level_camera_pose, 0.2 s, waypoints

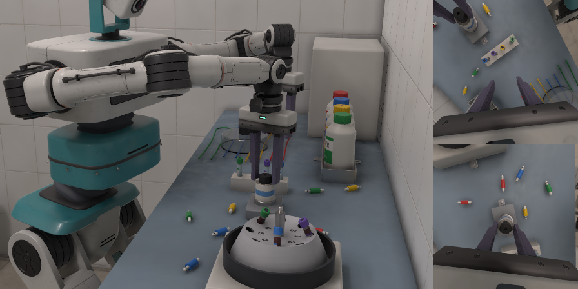R 121 496 1291, 0 100 0, -85 0 53, 44. L 168 447 1510, 0 100 0, -78 0 62, 62. Base. Camera 589, 0 31 95, 100 -1 0
R530624573500600500415500553044 L542612628500600500422500562062 B500500500

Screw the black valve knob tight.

R530624573500600500400500505044 L542612627500600500422500562062
